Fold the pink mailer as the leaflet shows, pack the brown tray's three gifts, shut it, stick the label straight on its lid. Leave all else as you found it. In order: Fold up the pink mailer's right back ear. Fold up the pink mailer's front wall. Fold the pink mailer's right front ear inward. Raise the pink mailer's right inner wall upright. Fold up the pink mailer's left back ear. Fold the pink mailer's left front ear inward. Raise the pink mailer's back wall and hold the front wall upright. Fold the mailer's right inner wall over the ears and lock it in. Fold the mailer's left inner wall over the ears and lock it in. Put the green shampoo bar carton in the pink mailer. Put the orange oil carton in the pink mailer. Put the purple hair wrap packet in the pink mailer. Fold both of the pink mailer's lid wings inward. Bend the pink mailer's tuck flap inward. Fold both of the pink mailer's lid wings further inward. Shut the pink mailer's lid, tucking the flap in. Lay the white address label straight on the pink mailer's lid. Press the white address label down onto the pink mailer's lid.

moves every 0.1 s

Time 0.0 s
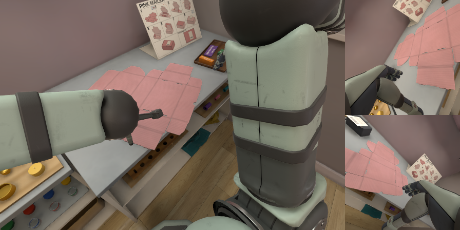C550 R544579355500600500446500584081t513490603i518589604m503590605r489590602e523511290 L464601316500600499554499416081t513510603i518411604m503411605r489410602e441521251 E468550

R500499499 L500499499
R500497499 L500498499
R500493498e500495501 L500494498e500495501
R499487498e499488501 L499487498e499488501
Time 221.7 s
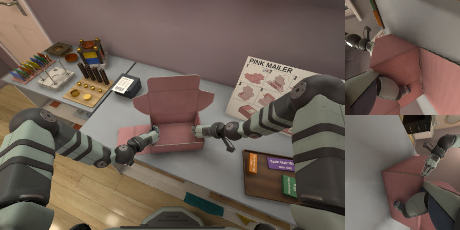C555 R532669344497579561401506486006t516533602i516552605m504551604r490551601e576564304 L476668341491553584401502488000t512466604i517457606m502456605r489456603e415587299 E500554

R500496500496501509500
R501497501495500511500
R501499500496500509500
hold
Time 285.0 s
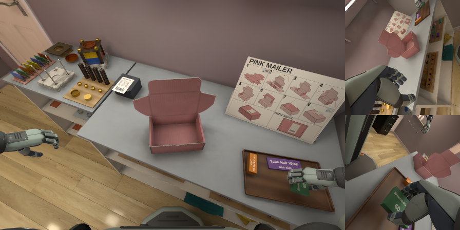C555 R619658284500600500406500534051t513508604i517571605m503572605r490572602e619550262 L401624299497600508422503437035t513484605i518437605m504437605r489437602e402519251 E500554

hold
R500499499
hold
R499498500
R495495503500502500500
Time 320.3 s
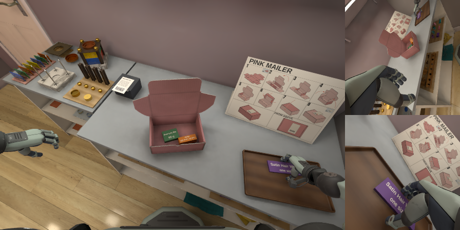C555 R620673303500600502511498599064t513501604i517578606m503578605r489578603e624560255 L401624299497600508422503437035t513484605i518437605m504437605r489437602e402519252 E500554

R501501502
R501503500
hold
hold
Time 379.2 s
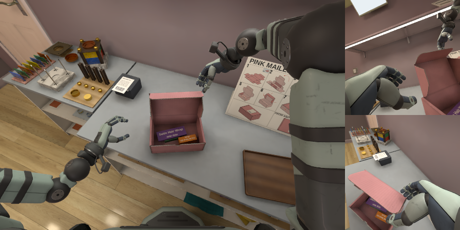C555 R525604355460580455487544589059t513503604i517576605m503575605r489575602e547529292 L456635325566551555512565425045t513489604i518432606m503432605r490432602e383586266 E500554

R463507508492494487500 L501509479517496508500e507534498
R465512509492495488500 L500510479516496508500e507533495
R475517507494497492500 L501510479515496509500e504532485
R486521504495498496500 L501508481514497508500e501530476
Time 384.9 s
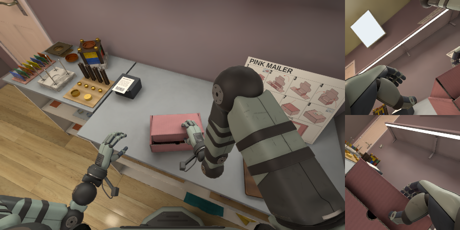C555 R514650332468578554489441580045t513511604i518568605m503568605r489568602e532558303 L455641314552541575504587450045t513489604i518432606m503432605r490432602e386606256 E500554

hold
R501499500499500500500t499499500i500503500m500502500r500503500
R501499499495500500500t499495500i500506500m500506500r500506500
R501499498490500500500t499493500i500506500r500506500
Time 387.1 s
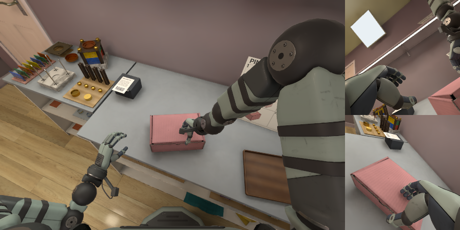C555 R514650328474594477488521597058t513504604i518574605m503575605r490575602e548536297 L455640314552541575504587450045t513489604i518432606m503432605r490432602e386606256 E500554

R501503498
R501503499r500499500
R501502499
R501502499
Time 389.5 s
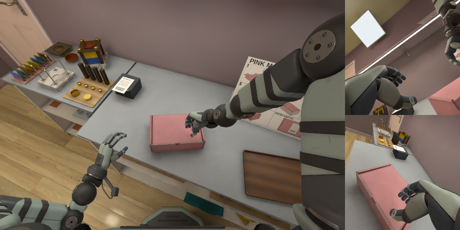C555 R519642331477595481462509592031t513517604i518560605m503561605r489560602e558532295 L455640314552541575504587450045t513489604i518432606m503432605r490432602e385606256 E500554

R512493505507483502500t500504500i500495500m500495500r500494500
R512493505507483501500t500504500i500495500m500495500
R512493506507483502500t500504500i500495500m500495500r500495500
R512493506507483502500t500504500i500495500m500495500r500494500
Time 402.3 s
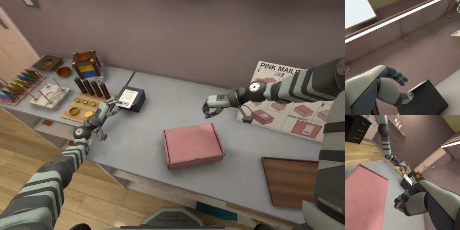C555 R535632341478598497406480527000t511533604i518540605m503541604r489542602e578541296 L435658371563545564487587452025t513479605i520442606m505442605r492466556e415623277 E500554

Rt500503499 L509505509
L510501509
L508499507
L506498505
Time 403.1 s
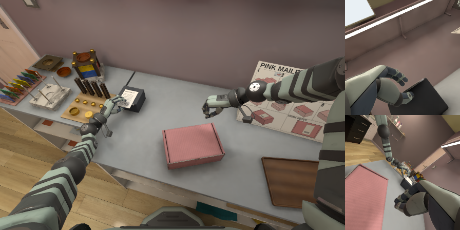C555 R535632341478598497406480527000t511533604i518540605m503541604r489542602e578541296 L438659376563545564487587452025t513479605i520442606m505442605r492466556e423624281 E500554

hold
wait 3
L500497497
hold
hold
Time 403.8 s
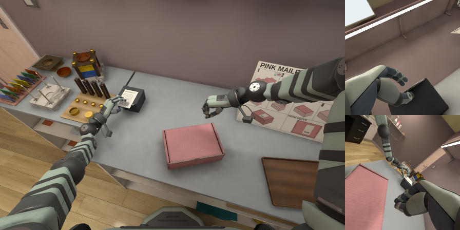C555 R535632341478598497406480527000t511533604i518540605m503541604r489542602e578541296 L438659376562545564487587452025t513479605i520442606m505442605r492466556e423624281 E500554

hold
Lt500497500i500504500m500503500
L501498497t500494500i500506500m500506500
L500498496i500506500
L500499496t500495500i500507500m500506500
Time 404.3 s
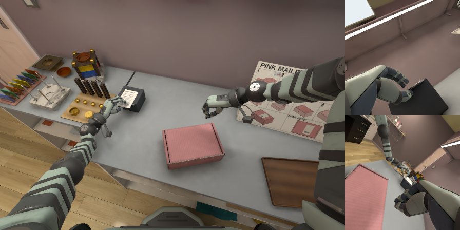C555 R535632341478598497406480527000t511533604i518540605m503541604r489542602e578541296 L438659375563545564487587452014t513474605i520448606m505448606r492466556e422624281 E500554

Lt500495500i500507500m500506500
L500498497t500495500i500507500m500506500
L500498496t500495500i500507500m500506500
Lt500495500i500506499m500506499
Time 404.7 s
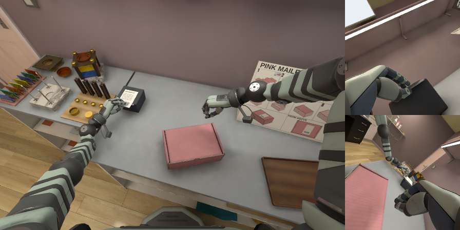C555 R535632341478598497406480527000t511534604i518540605m503541604r489542602e578541296 L438659375563545564487587452002t513469605i520455606m506454606r492466556e422625280 E500554

L500499497t500495500
L500499497t500496499i499503499
Lt501489495i498506497m499506496r500500498
Lt502482492i497509496m499510494
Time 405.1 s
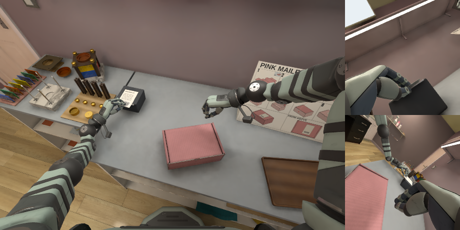C555 R535632341478598497406480527000t511534604i518540605m503541604r489542602e578541296 L438659375563545564487587452000t512467604i520458605m506455606r492466555e421625280 E500554

Lt502481492i497510496m499511494r500500497
Rt501503499
Lr500500498
Lr500500498
Lr500500498
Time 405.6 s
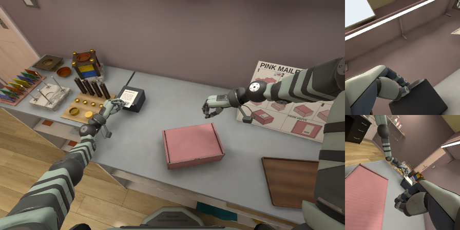C555 R535632341478598497406480527000t511534604i518541605m503541604r489542602e578541296 L438659375563545564487587452000t512466604i518458605m508456605r492466551e421625280 E500554

L500497498r500500498
Rt501503499 L501494498m497510494r500500498
L501487499
L501481501t503483492r500499498
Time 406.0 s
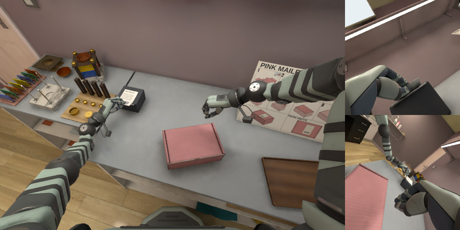C555 R535632341478598497406480527000t512534604i518541605m503541604r489542602e578541296 L438656375563545564487586451000t512466604i518458605m507457605r492466549e419623280 E500554

L501477502
L502474503
L504471502
Rt501503499 L506468502t503484493i499510495r500499499
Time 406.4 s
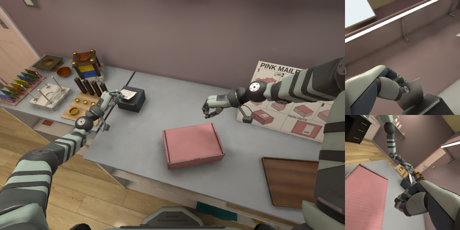C555 R535632341478598497406480527000t512534604i518541605m503541604r489542602e578541296 L439645377562545564487586451000t513465603i518458605m507457604r492465548e408613282 E500554

L508468500
L509469499
L508476498i497508496m497509495
L506483498
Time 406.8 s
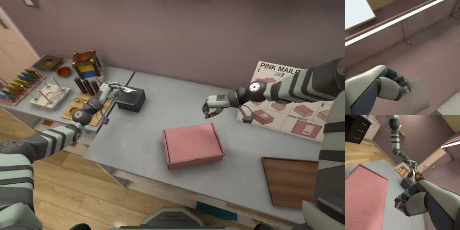C555 R535632341478598497406480527000t512534604i518541605m503541604r489542602e578541296 L442634377562545564487586451000t513465603i520458605m506457605r492464547e400600283 E500554

hold
L501496499
hold
Rt501504499i500499499
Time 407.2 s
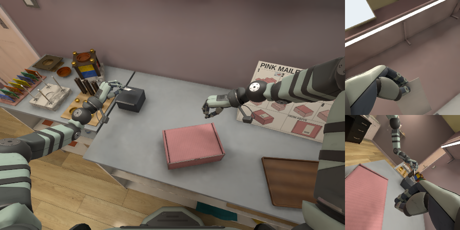C555 R535632341478598497406480527000t512534604i518541605m503541604r489542602e578541296 L442633377562545564487586451000t513465603i519457605m505457605r492464547e399598283 E500554

hold
Li498510496m499508496r500499500
L501500499
Rt501504499
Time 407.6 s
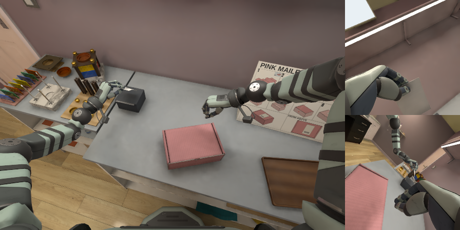C555 R535632341478598497406480527000t511534604i518540605m503541604r489542602e578541296 L443633377563545564487586451000t513465603i519458605m504457605r492464547e399598283 E500554

hold
Ri500501500
hold
hold
Rt501503499
hold
Lt502485494
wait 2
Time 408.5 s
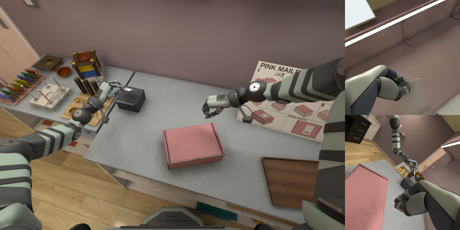C555 R535632341478598497406480527000t511534604i518540605m503541604r489542602e578541296 L443633377563545564487586451000t512465604i519458605m504457605r492463547e399598283 E500554

B499499501
hold
B499498501
B499498501
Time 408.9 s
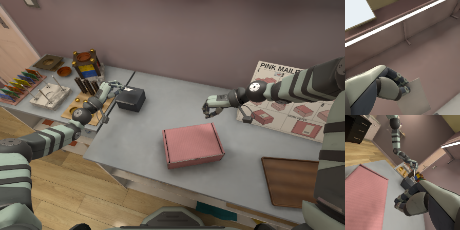C555 R535632341478598497406480527000t511534604i518540605m503541604r489542602e578541296 L443633377563545564487586451000t512465604i519458605m504457605r492463547e399598283 E500554

B498498501
B498498501
B498497501
B498497502
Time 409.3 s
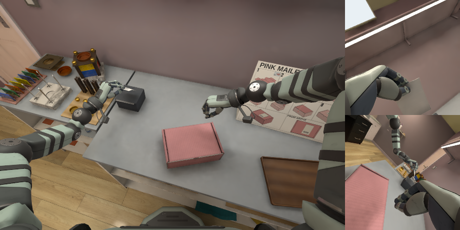C555 R535632341478598497406480527000t511534604i518540605m503541604r489542602e578541296 L443633377563545564487586451000t512465604i519458605m504457605r492463547e399598283 E500554

B498497502
B497497502
Ri500501500 B497497502
B497497502
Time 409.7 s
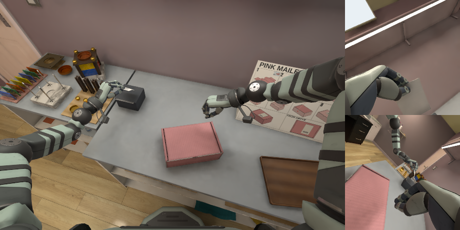C555 R535632341478598497406480527000t511534604i518540605m503541604r489542602e578541296 L443633377563545564487586451000t512465604i519458605m504457605r492463547e399598283 E500554

B497496502
Rt500503499 B497496502
B497496503
B497496503
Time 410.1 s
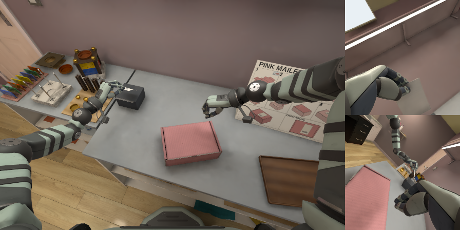C555 R535632341478598497406480527000t511534604i518540605m503541604r489542602e578541296 L442633377563545564487586451000t512465604i519458605m504457605r492463547e399598283 E500554

B497496503
Rt501503499 B497496502
Lt501485493i497511495m501507496 B496496502
B496495502
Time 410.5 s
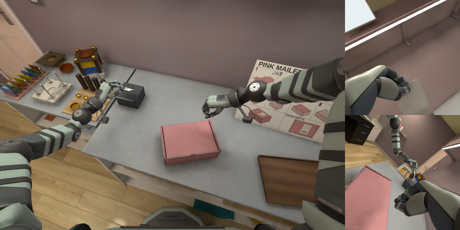C555 R535632341478598497406480527000t511534604i518540605m503541604r489542602e578541296 L443633377563545564487586451000t512465603i519458605m505457605r492463547e399598283 E500554

B497495503
B497496503
B497496503
B496496502
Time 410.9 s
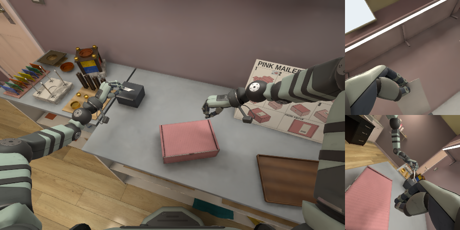C555 R535632341478598497406480527000t511534604i518540605m503541604r489542602e578541296 L443633377563545564487586451000t512465603i518458605m506457605r492463547e399598283 E500554

B496496503
B497496503
B497495502
B497496502
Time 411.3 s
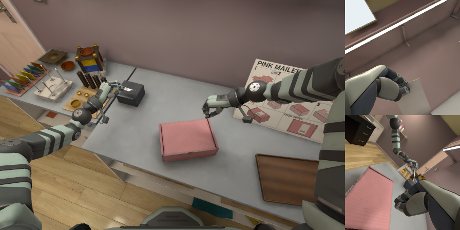C555 R535632341478598497406480527000t511534604i518540605m503541604r489542602e578541296 L443633377563545564487586451000t512465603i518458605m506457605r492463547e399598283 E500554

B497496502
Lt501485494m498508495 B497497502
B497497502
B498497502
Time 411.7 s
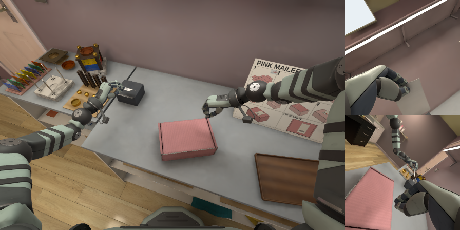C555 R535632341478598497406480527000t511534604i518540605m503541604r489542602e578541296 L443633377563545564487586451000t512466603i518458605m506457605r492463547e399598283 E500554

B498497502
Ri501501500 B498497502
B498497502
B498497501
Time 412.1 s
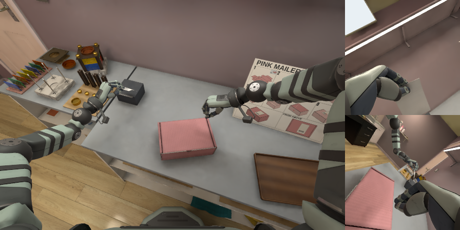C555 R535632341478598497406480527000t511534604i519540605m503541604r489542602e578541296 L443633377563545564487586451000t512465603i518458605m506457605r492463547e399598283 E500554

B498498501
B498499501
B499499501
B499499501
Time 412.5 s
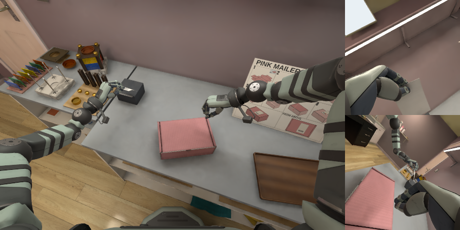C555 R535632341478598497406480527000t511534604i519540605m503541604r489542602e578541296 L443633377563545564487586451000t512465603i518458605m506457605r492463547e399598283 E500554

hold
B500499500
hold
Ri500501500 B497496502
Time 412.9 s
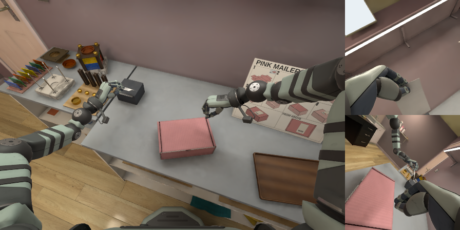C555 R535632341478598497406480527000t511534604i519540605m503541604r489542602e578541296 L443633377563545564487586451000t512465603i518458605m506457605r492463547e399598283 E500554

B490488508
B481475515
B473464521
B467457525
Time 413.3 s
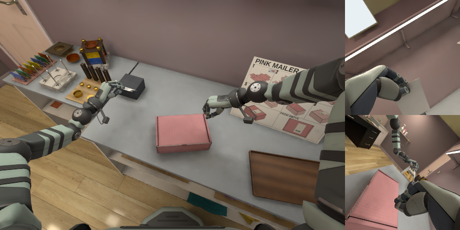C555 R536632340478598497406480527000t511534604i519540605m503541604r489542602e578540296 L444633376563545564487586451000t512465603i518458605m506457605r492463547e398598284 E500554

B466456526
B469460524
B475468520
B484479513
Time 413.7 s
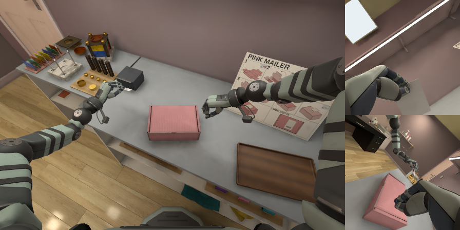C554 R535632342478597497406479527000t511534604i519540605m503541604r489542602e576541298 L442633378562545564487586451000t512465603i518458605m506457605r492463547e397599286 E500554

hold
hold
hold
hold
